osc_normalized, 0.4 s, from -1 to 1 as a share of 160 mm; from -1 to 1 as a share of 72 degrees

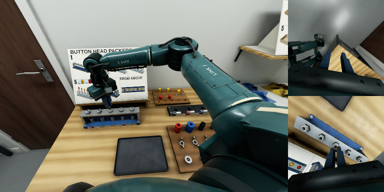R 514 -81 137, 1 -2 -100, -34 94 -2, 7. L 329 330 238, 1 1 -100, 100 0 1, 29. Base. Head -30 39. Camera 103 -43 492, 67 -39 -63, -51 -86 0

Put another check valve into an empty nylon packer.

[0.007, -0.005, -0.106, 0.000, 0.000, 0.000, 0.88, 0.000, 0.000, 0.000, 0.000, 0.000, 0.000, 0.47, 0.000, 0.000, 0.000, 0.000, 0.000]
